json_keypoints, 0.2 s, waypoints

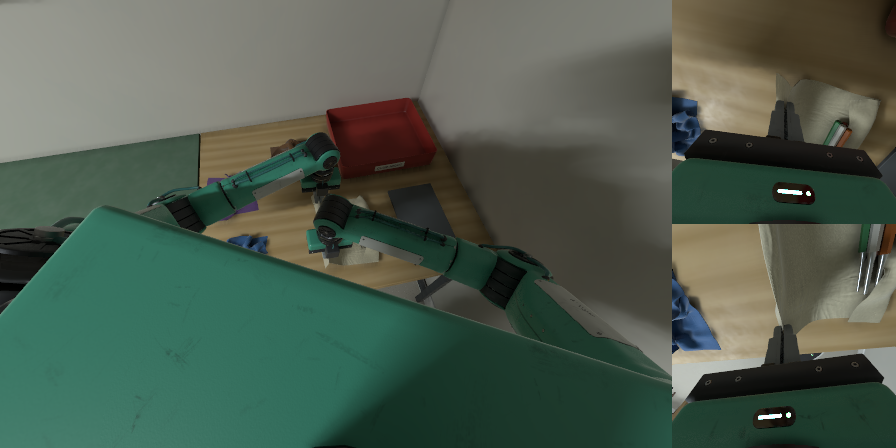R 369 130 79, -5 8 -100, 49 -86 -10, 2. L 539 218 70, -6 9 -99, 49 -86 -11, 2. Base. Head 18 62. Camera 116 22 778, 44 14 -88, 31 -95 0
{"right": {"points": [374.8, 120.3, 198.5, 363.6, 139.8, 80.1, 374.5, 120.8, 78.0]}, "left": {"points": [546.5, 207.4, 189.7, 544.8, 208.8, 69.2, 534.0, 227.7, 71.6]}, "base": [0.0, 0.0, 0.000], "head": [0.315, 1.082]}

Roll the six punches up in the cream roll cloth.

{"right": {"points": [389.1, 96.0, 215.3, 376.0, 119.1, 97.8, 386.7, 100.4, 94.9]}, "left": {"points": [558.8, 185.4, 205.0, 554.3, 191.2, 84.8, 544.1, 209.1, 87.8]}, "head": [0.313, 1.083]}
